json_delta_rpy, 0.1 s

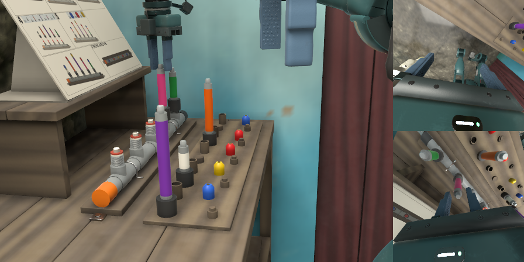R 524 -452 207, 0 0 -100, -74 68 0, 36. L 368 225 321, 0 0 -100, 0 -100 0, 110. Base. Camera 453 629 365, -1 -96 -29, -100 2 -4

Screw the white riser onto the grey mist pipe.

{"right": {"position": {"x": -2.5, "y": 9.5, "z": 9.2}, "rotation": {"roll": 0.0, "pitch": 0.0, "yaw": 2.8}}}
